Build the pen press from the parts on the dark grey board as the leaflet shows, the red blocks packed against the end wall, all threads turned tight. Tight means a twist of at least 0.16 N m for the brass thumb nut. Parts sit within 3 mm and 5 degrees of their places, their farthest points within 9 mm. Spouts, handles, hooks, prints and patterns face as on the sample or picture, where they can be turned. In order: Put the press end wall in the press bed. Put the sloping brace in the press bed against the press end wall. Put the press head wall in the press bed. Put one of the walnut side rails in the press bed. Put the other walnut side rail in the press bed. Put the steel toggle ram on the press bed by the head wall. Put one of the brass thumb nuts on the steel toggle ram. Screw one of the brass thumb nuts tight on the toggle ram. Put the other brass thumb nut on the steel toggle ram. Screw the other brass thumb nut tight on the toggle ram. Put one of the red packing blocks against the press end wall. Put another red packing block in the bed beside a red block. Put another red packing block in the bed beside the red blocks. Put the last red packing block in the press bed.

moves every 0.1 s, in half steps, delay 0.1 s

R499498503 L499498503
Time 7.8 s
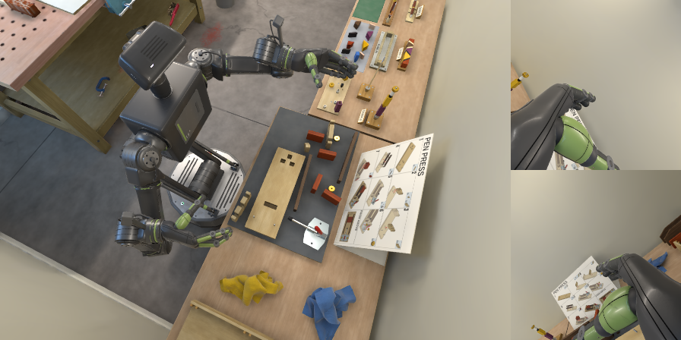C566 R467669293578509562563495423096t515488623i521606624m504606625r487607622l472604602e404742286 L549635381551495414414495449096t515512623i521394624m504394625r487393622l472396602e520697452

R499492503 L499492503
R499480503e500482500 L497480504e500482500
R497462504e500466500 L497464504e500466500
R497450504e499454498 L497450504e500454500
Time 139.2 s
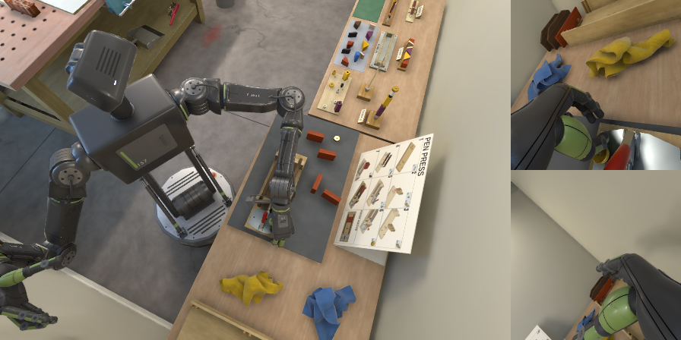C566 R385651248599509513513495401096t515488623i521606624m504606625r487607622l472604602e327723276 L509742294487599496478501598023t518469623i524432625m506432625r490460566l478461560e524681394

L501500524t497507501
L509498522t496506501
L515498517t495504500
L519498513t495501500
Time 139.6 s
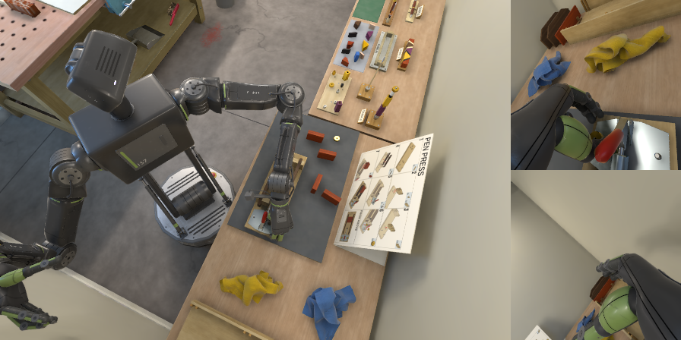C566 R385651248599509513513495401096t515488623i521606624m504606625r487607622l472604602e327723275 L509742299487599497478500598030t519477625i524432625m506432625r490460566l478461560e524681398

L522498509t495499500
L522498501t496497499
L518498493t498496499
L513498487t499496499e501490486
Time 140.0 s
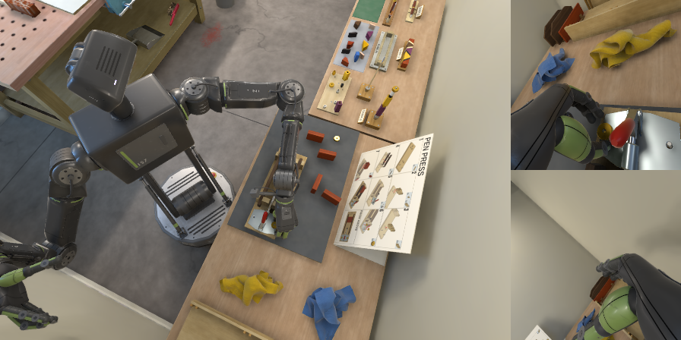C566 R385651248599509513513495401096t515488623i521606624m504606625r487607622l472604602e328723275 L514742300487599496478501598032t513479625i524432625m506432625r490460566l478461560e524680400

L509496486t500496500e501490482
L504496490t501496500e500502490
Lt502496500e500504496
Lt503497500
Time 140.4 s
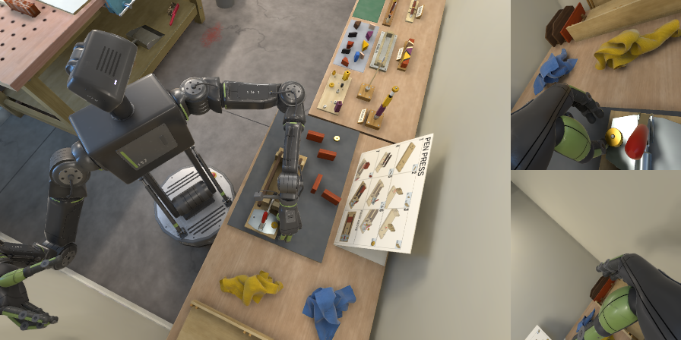C566 R385651248599509513513495401096t515488623i521606624m504606625r487607622l472604602e328723276 L516742298487599497478500598029t512475624i524432625m506432625r490460566l478461560e524680397

L498498502t503497500
L498498500t504498500
L498498492
L493498484t504499499
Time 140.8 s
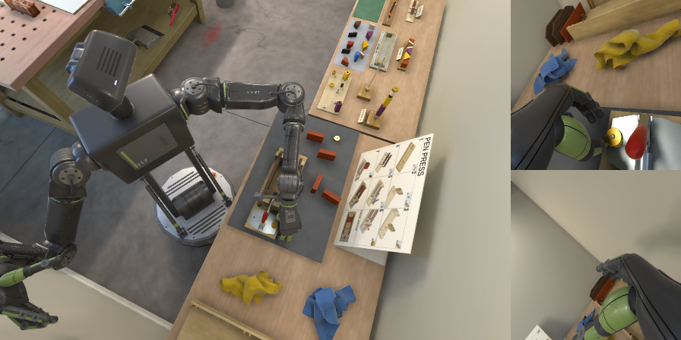C566 R385651248599509513513495401096t515488623i521606624m504606625r487607622l472604602e327723275 L516742298487599496478501598027t513474625i524432625m506432625r490460566l478461560e524680397

L487498481t505499499
L481498483
L478498489t506500500
L474498495t507502501
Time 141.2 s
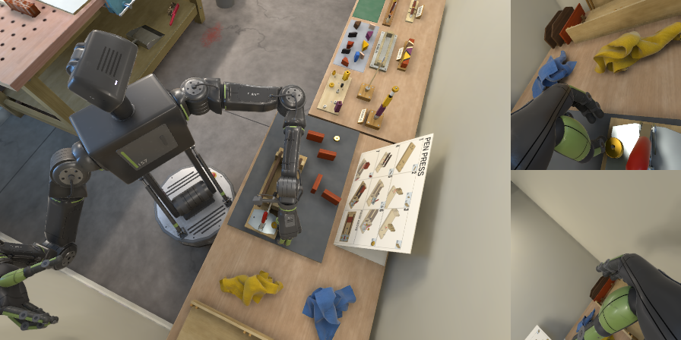C566 R386651248599509513513495401096t515488623i521606624m504606625r487607622l472604602e327723275 L515742294487599496478501598024t512471623i524432625m506432625r490460566l478461560e524680394

L474500505t505504502
L478500511t503505502
L485500517t501506501
L489500518t499505501
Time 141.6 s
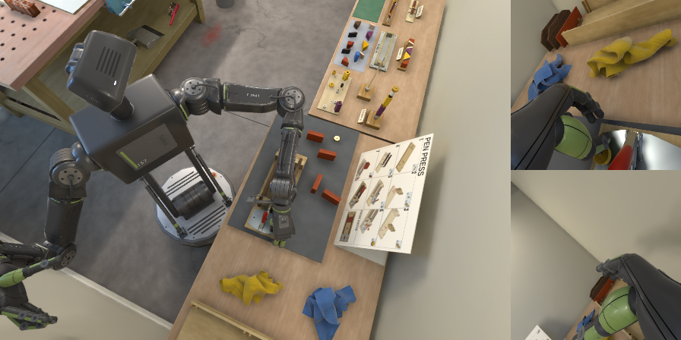C566 R385651248599509513513495401096t515488623i521606624m504606625r487607622l472604602e327723275 L510742294487599496478501598025t519471624i524432625m506432625r490460566l478461560e524680393

L495500522t497505501
L501498522t496502500
L507498520t496500500
L513498517t496499499
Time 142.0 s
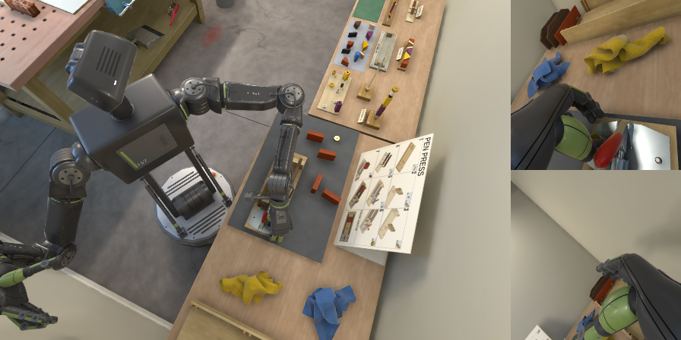C566 R385651248599509513513495401096t515488623i521606624m504606625r487607622l472604602e327723275 L508742297487599496478501598029t519476625i524432625m506432625r490460566l478461560e524680397

L519498513t495499500
L522498507t495499499
L522498499t495497499
L522498493t496495499
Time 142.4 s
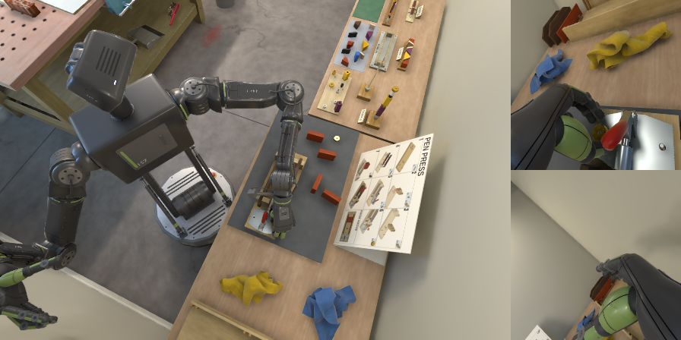C566 R385651248599509513513495401096t515488623i521606624m504606625r487607622l472604602e327723275 L511742300486599497478500598031t516478625i524432625m506432625r490460566l478461560e524680400

L515496487
L511496482t499494499
L503496480t501495499
L497498480t503495499
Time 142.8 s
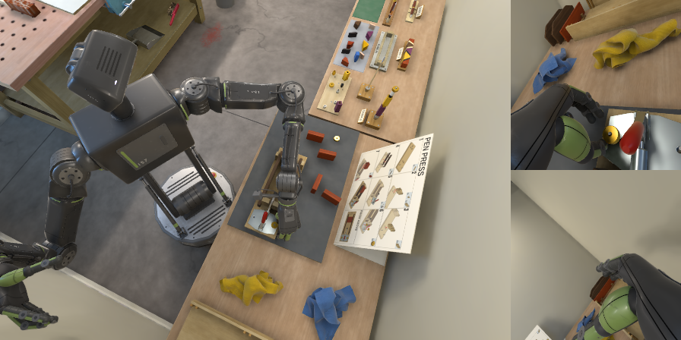C566 R385651248599509513513495401096t515488623i521606624m504606625r487607622l472604602e328723275 L515742298486599497478500598029t511476624i524432625m506432625r490460566l478461560e524680398

L491498482t504496500e501492478
L485498485t504498500e499496482
L480498491t505499501e500498488
L478498497t505502501e500498492
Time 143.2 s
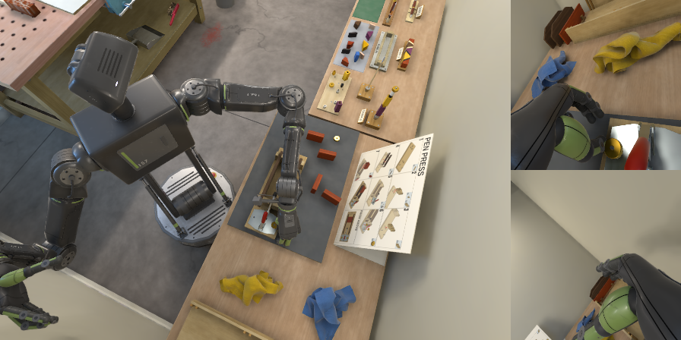C566 R385651248599509513513495401096t515488623i521606624m504606625r487607622l472604602e327723275 L515742294487599497478500598023t512470623i524432625m506432625r490460566l478461560e524680394

L478502505t504503501
L478498509t503506501
L483498517t502507501
L489498520t501507501
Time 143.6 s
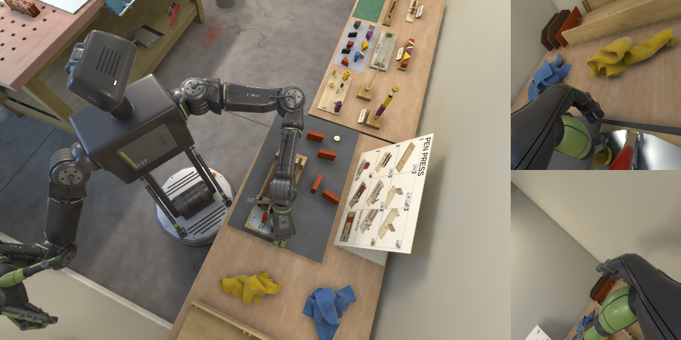C566 R385651248599509513513495401096t515488623i521606624m504606625r487607622l472604602e328723276 L510742293487599496478501598022t517469624i524432625m506432625r490460566l478461560e524680393

L497500522t499507501
L503500524t498506501
L507498522t496505501
L513498517
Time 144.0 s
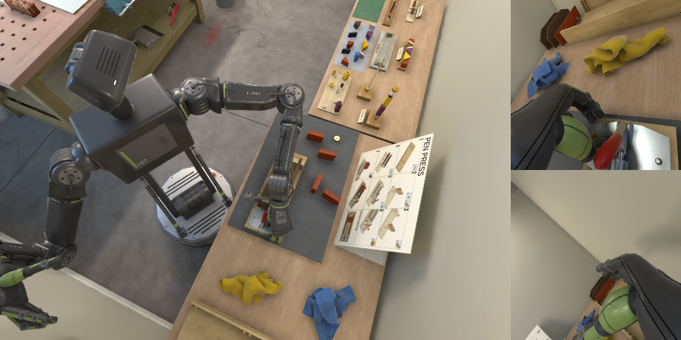C566 R385651248599509513513495401096t515488623i521606624m504606625r487607622l472604602e328723276 L508742297487599496478501598028t519474624i524432625m506432625r490460566l478461560e524680397

L519498513t495501500
L520498507
L520498499t497497499
L518498493t498496499
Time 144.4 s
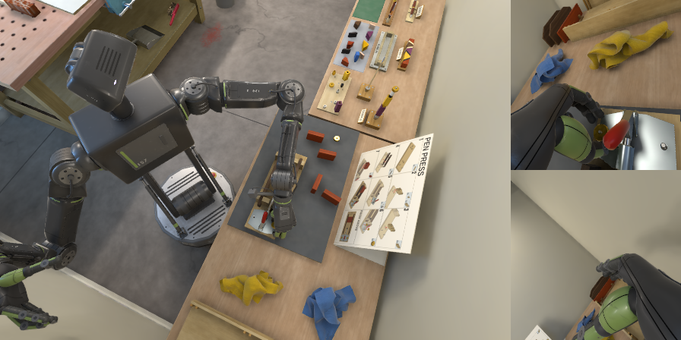C566 R385651248599509513513495401096t515488623i521606624m504606625r487607622l472604602e328723276 L512742300487599496478501598032t515479625i524432625m506432625r490460566l478461560e524680400

L513496487t499495499
L509496486t500494499
L506498490t501494499
L500498496t502493499
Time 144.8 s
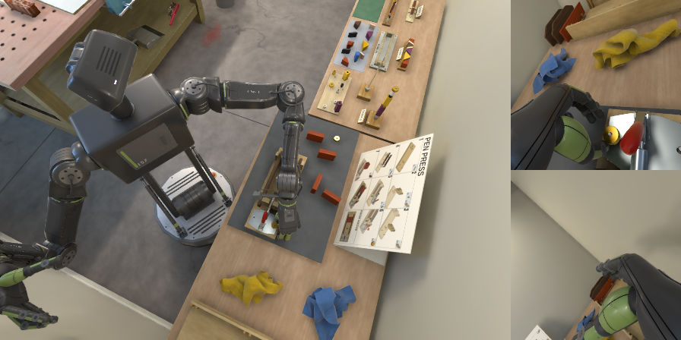C566 R385651248599509513513495401096t515488623i521606624m504606625r487607622l472604602e328723276 L515742298487599497478500598031t512478625i524432625m506432625r490460566l478461560e524680398

Lt503494499
Lt504495500
hold
Lt505496500
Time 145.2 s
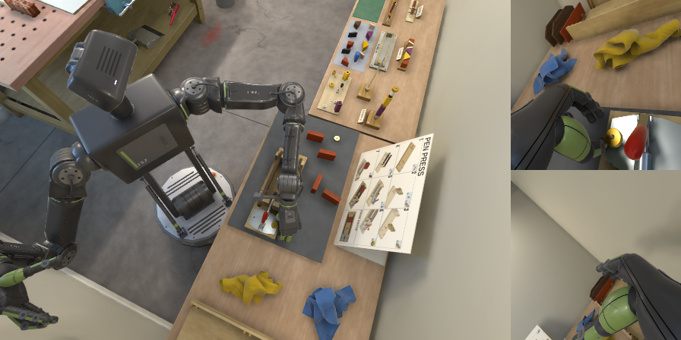C566 R385651248599509513513495401096t515488623i521606624m504606625r487607622l472604602e328723276 L516742298487599496478501598027t512474624i524432625m506432625r490460566l478461560e524680397

Lt505497500
Lt505498500
Lt506498500
L496496496
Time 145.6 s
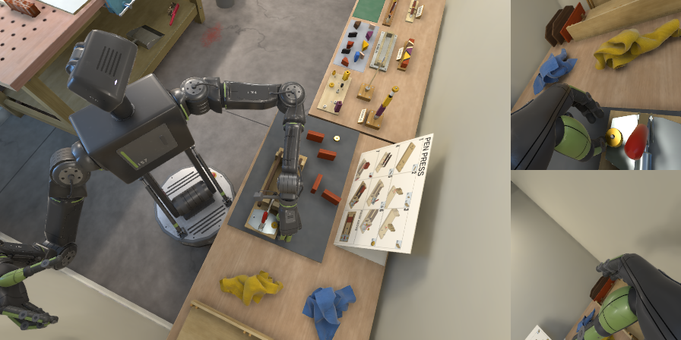C566 R385651248599509513513495401096t515488623i521606624m504606625r487607622l472604602e328723276 L516742298487599496478501598026t513473624i524432625m506432625r490460566l478461560e524680397

L495496486t506499500
L491496480
L485498483t507499500
L479498487500500500500
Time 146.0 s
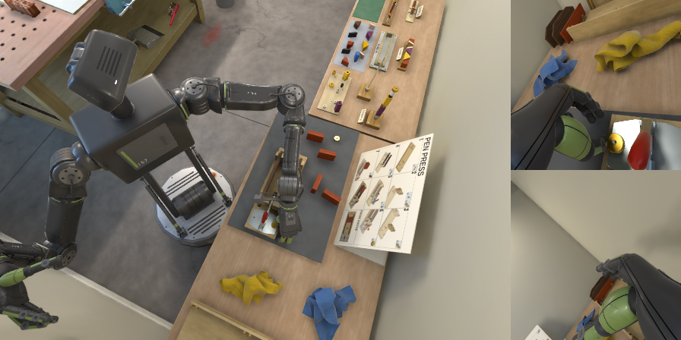C566 R385651248599509513513495401096t515488623i521606624m504606625r487607622l472604602e328723276 L516742295487599496478501598026t513472624i524432625m506432625r490460566l478461560e524680395

L476498491t507502500
L476498499t505504500
L478498507t502505500
L482498511t499504501
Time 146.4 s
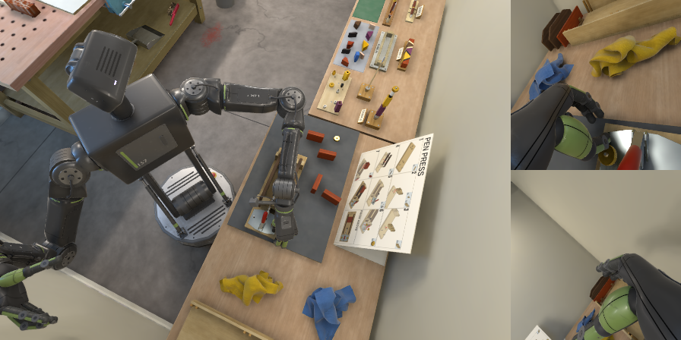C566 R385651248599509513513495401096t515488623i521606624m504606625r487607622l472604602e327723276 L512742293487599496479501598024t520471624i524432625m506432625r490460566l478461560e524680393

L487500515t497503501
L491500518t495501501
L495498522t495501500
L503498522t495501500
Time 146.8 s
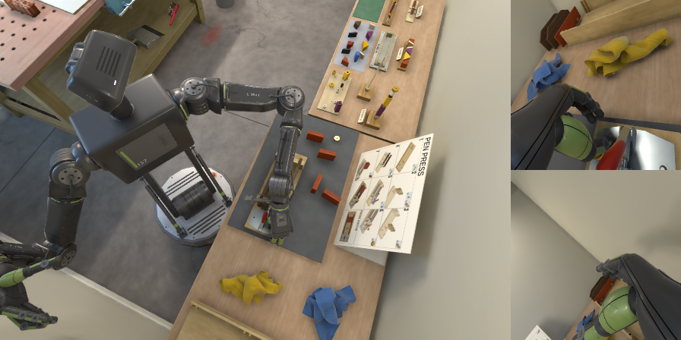C566 R385651248599509513513495401096t515488623i521606624m504606625r487607622l472604602e327723276 L508742295487599496478501598027t519473624i524432625m506432625r490460566l478461560e524680395

L509498522t495502500
L515498517e501490518
L521498513t494502500
L524498507t494500499
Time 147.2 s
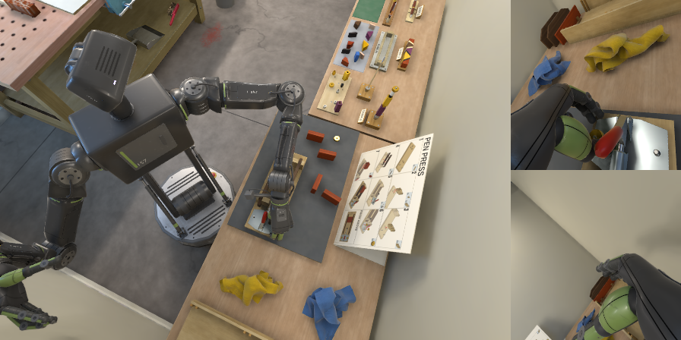C566 R385651248599509513513495401096t515488623i521606624m504606625r487607622l472604602e328723276 L509742299487599496478501598029t518476625i524432625m506432625r490460566l478461560e524680399

L524498499t495498499
L522496493t497496499
L515496487t499495499
L509496484t501496500
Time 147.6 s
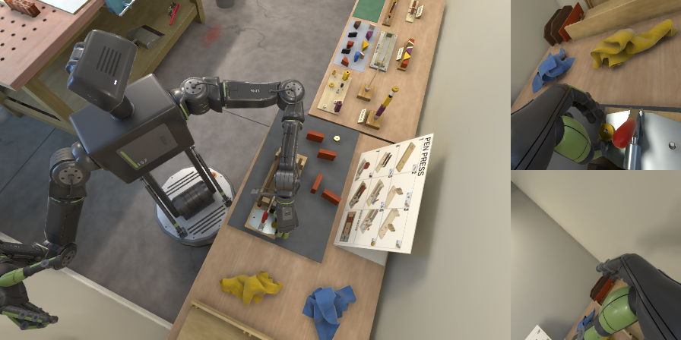C566 R385651248599509513513495401096t515488623i521606624m504606625r487607622l472604602e328723275 L514742300487599497478500598030t511477624i524432625m506432625r490460566l478461560e524679399

L503498482t502496500
L499498480t503496500
L493498480t504497500
L485498485
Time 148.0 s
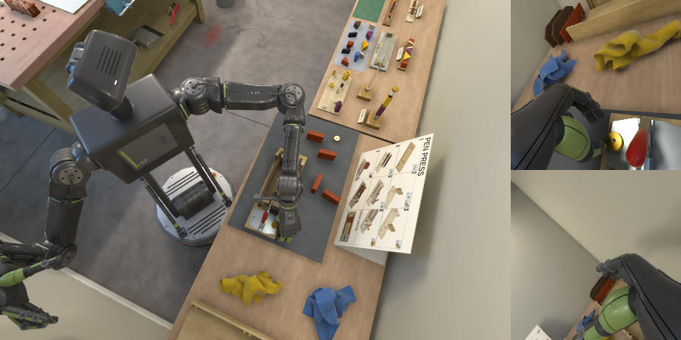C566 R385651248599509513513495401096t515488623i521606624m504606625r487607622l472604602e328723275 L516742296487599497478500598027t511474624i524432625m506432625r490460566l478461560e524680395

L482498491t504500500
L478498495t505502500
L476498501t505503501
L478500509t503504501
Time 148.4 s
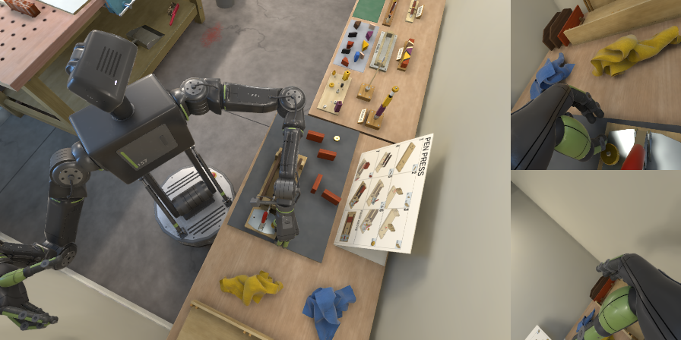C566 R385651248599509513513495401096t515488623i521606624m504606625r487607622l472604602e327723275 L513742293487599496478501598023t514470624i524432625m506432625r490460566l478461560e524680392

L483500515t501504501
L489498518t500504501
L493498522t499504501
L499500524t498504500
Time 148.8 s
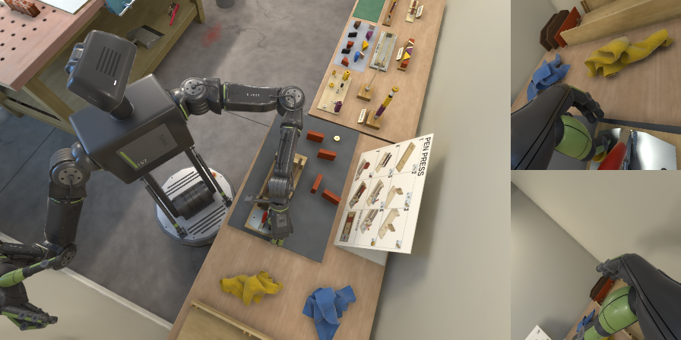C566 R385651248599509513513495401096t515488623i521606624m504606625r487607622l472604602e327723275 L508742295487599496478501598026t518472624i524432625m506432625r490460566l478461560e524680394

L505500524t497504500
L511498520t497502500
L517498515t496502500
L515498515t496500500
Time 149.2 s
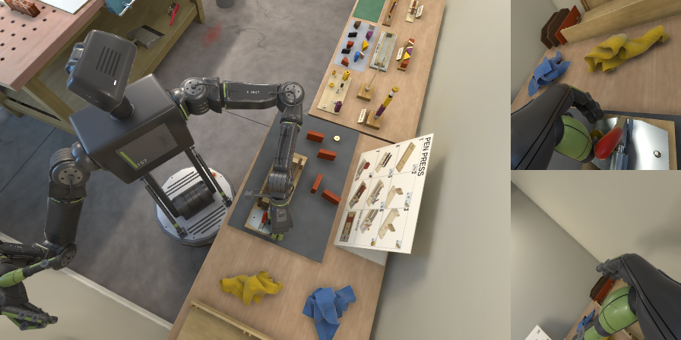C566 R385651248599509513513495401096t515488623i521606624m504606625r487607622l472604602e327723275 L509742299487599496478501598030t518476625i524432625m506432625r490460566l478461560e524680398

L507498516t495499500
L499498514500494500500t497497500
L496498508500482500500t500498500e500496504
L496498502500472500500t502498500e500498496
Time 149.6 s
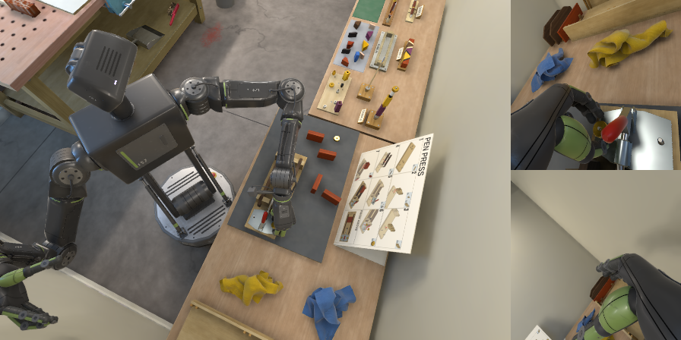C566 R385651248599509513513495401096t515488623i521606624m504606625r487607622l472604602e328723275 L511742302487599496478501597030t514477625i524432625m506432625r490460566l478461560e524680401

L496498500500468500500
L498498500500468500500
L500500502500470500500
L500496502498476498500
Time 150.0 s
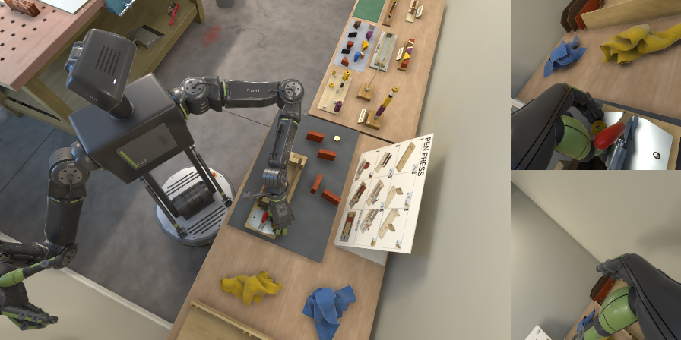C566 R385651248599509513513495401096t515488623i521606624m504606625r487607622l472604602e328723276 L511742302488599494458500591028t515475625i524432625m506432625r490460566l478461560e524680401

hold
hold
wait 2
L498498502
hold
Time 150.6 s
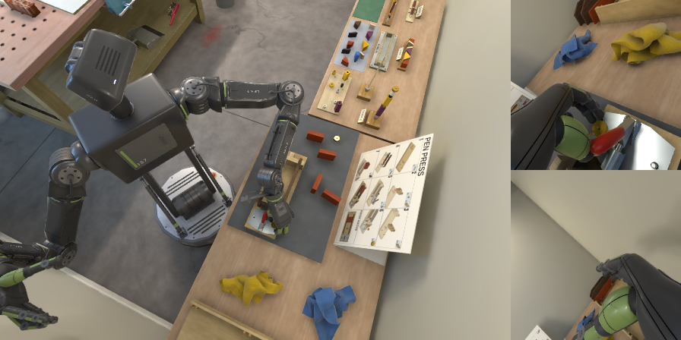C566 R385651248599509513513495401096t515488623i521606624m504606625r487607622l472604602e328723276 L511742302489599492446501584028t515474625i524432625m506432625r490460566l478461560e523681400

L498500502
hold
L498498502t500500499
hold
Lt500494500i499506500m500504501
L500498502500498502500t500496500m500504500
Lt500496500i500506500m500505500
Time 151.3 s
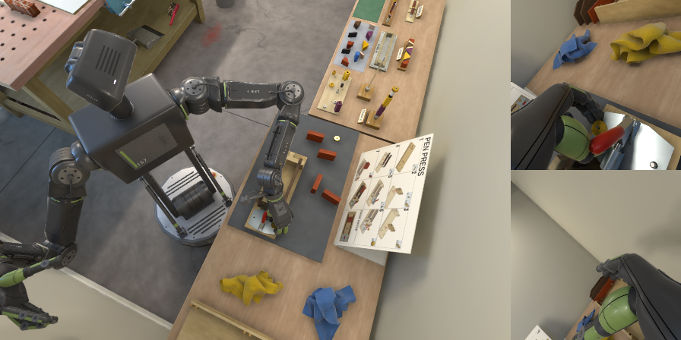C566 R385651248599509513513495401096t515488623i521606624m504606625r487607622l472604602e328723276 L511742302489599492446501584025t515473624i524433626m506433625r490460566l478461560e523681400

Lt500497499i500502499m500502499
L500498502500506500500t501487496i499506498m500506497r500500498l501500498
L500498502502534500500t502477492i498511496m499511495r500500497
L500498502502562500500t503474490i498513496m499513495r500500497l501500497e502474508
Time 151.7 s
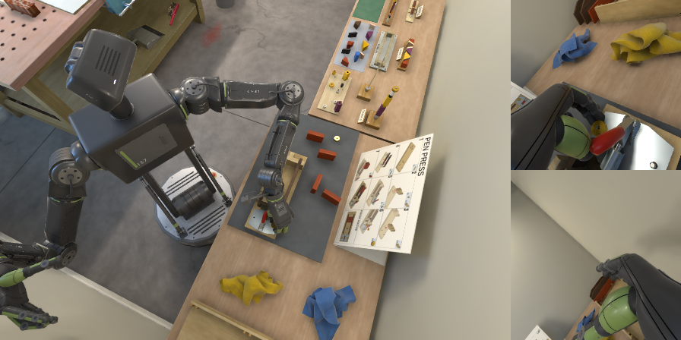C566 R385651248599509513513495401096t515488623i521606624m504606625r487607622l472604602e328723276 L511742302488599492447500585019t515470624i524437625m506436625r490460565l478461559e523681400

L502498502500570500500t503474490i498514495r500500497
L502498500498566500500t503472489i498515495m500514495r500500497l501500498
L502498500498564500500r500500497l500500498
L502498500500564500500t501473489i497514495m500512495r500500497l500500498
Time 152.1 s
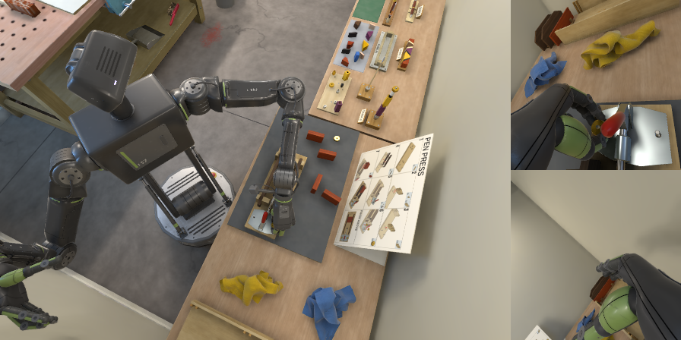C566 R385651248599509513513495401096t515488623i521606624m504606625r487607622l472604602e327723275 L511742302486599499491500600016t516468624i524438625m506437625r490460562l479460556e524678400

L500498500500560500500t501476490i497512495m499511495l500500498
L498496500498538500500t500479492i497511496m499510496r500499497l500499498
L500496500t500481493i498510496m500508496l500499498
L500496500500502500500i498510497m501508497l500499498
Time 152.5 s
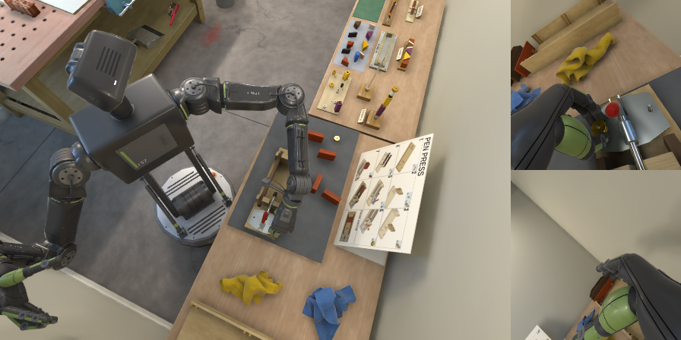C566 R385651248599509513513495401096t515488623i521606624m504606625r487607622l472604602e327723275 L511742302487599504529500596016t516469624i524438625m506437625r490460559l479460554e524680396

Lt499480493r500499499
L500498500500510500500t499479492i498511496m500509496l500499499
L500498500500542500500r499498499
L500498500502576500500
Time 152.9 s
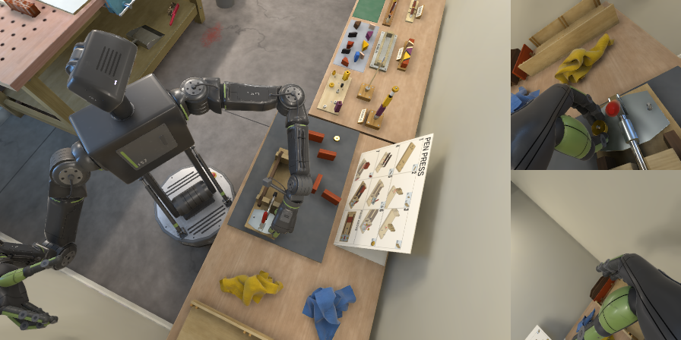C566 R385651248599509513513495401096t515488623i521606624m504606625r487607622l472604602e327723275 L511742302487599504534501594017t516469624i523437625m506437625r490459557l478459551e524681395

L498498498502592500500t499478492i499512496e489514416
L498496498500586502500t499476491i498513496m500511496
L498496498500552502500t497475490i498513496
L498496500500520500500
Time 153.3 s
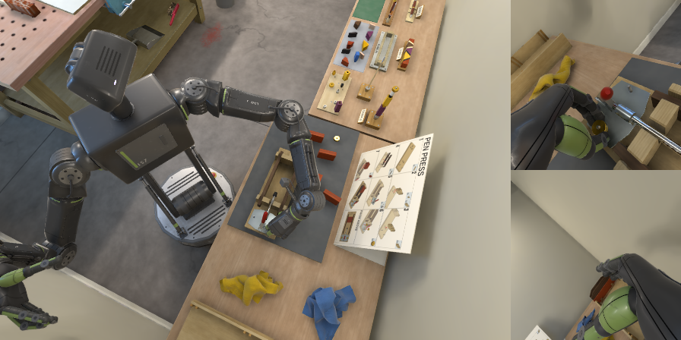C566 R385651248599509513513495401096t515488623i521606624m504606625r487607622l472604602e328723276 L511742302491599511580500560016t519468624i524437625m506437624r490457556l478458551e522684380

Lt494475490m499509496
Lt493477491
Lt495484494i499509497m500506497
Lt499495499i500502500m501502500
L500496500500498500500t500501500i500498500m501499500
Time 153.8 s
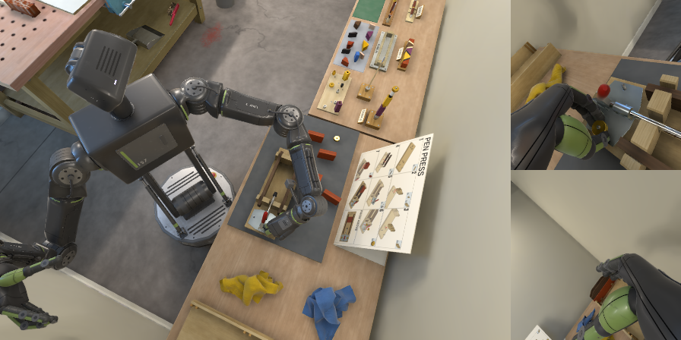C566 R385651248599509513513495401096t515488623i521606624m504606625r487607622l472604602e328723276 L511742302492599512585501553016t519469624i523438625m506438624r490457556l478458551e521685377

L500496502500494500500t500503500i500496500m501496500
L500496504500482500500t499503500m500496500
L500496504500448498500e512486552
L500498506500418498500i500499500
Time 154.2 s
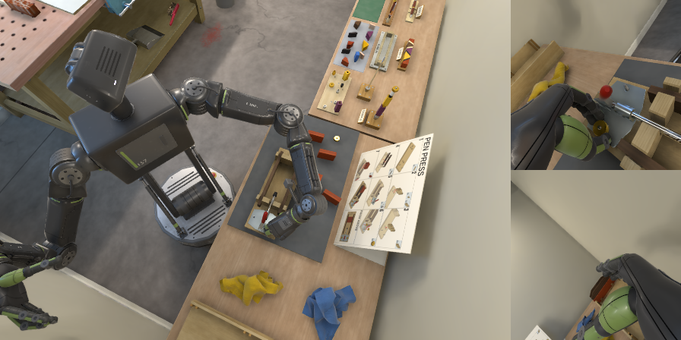C566 R385651248599509513513495401096t515488623i521606624m504606625r487607622l472604602e328723276 L511742302491599511581501559023t520472624i524434625m507434625r490457556l478458551e522684379

L500498506498412500500t498501500i500499500r500502503l500500502
L498498506498418500500t497501500m500499500r500502506l500501503e505472564
Re500500500 L498498504500426500500t496501500r500502506l501503504
Re500500496 L498496502500432500500r500500503l501502505e501470530
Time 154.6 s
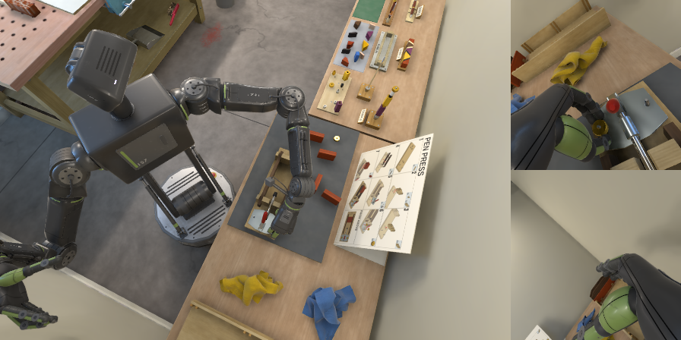C566 R385650249599509513513495401096t515488623i521606624m504606625r487607622l472604602e328723276 L511742302487599505533500594025t518473624i524433625m506433625r490459559l478459553e524680395

L498500504500436502500r500500502l500500503
Re502498498 L498494502498436500500r500500502l500499503e499494516
L496500502500434500500l500500502e498522510
L496500502500430500500r500500502l501501502e498542506
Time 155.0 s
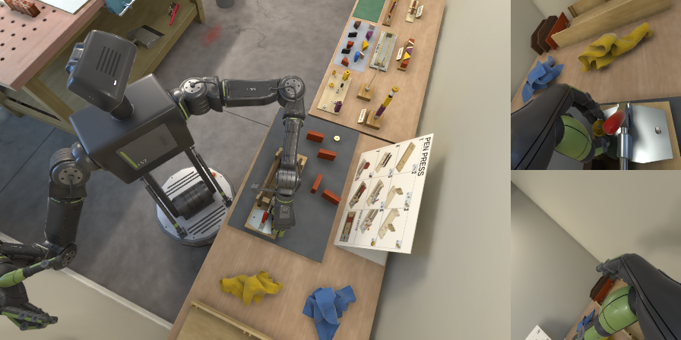C566 R385651248599509513513495401096t515488623i521606624m504606625r487607622l472604602e328723275 L511742302486599498485500599026t516474624i524433625m506433625r490460563l478460558e524676400

L500500502500438500500r500500502e496548494
L502498500498462498500
hold
hold
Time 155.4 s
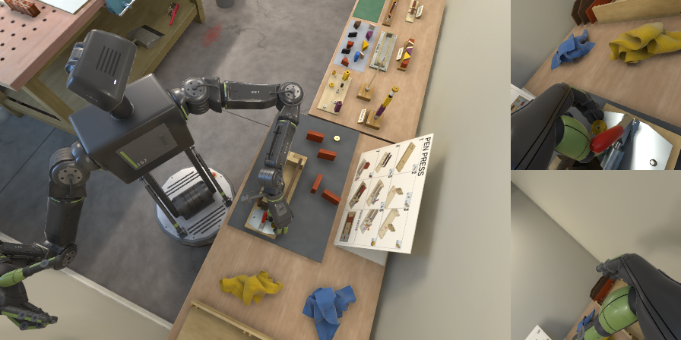C566 R385651248599509513513495401096t515488623i521606624m504606625r487607622l472604602e328723275 L511742302489599492446500584026t515474624i524433625m506432625r490460566l479461560e523684400

hold
Lt500495500i500505500m500504500
L500496500
Li500505500m500504500
L500496500500506500500t500497499i500502499m500501499
